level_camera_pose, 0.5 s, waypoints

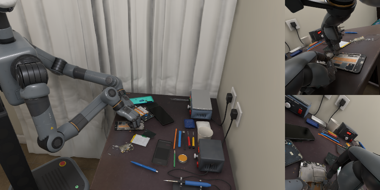R -43 856 951, 16 99 -4, 85 -16 -49, 6, tips 17 23 124, 24 48 121, 6 44 75, -13 41 67. L -103 888 1055, -5 92 -40, -77 22 60, 0, tips 36 -78 95, 30 -110 121, 6 -40 65, -13 -37 59. Camera 1620, 0 57 82, 100 0 0
R489714488516599496585484451006t500500500i500500500m500500500r500500500 L474722514495592460423522560000t500500500i500500500m500500500r500500500

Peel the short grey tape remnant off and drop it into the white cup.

R491715488503600498590496458006i500499499 L474725514492593464422517561000i501515504
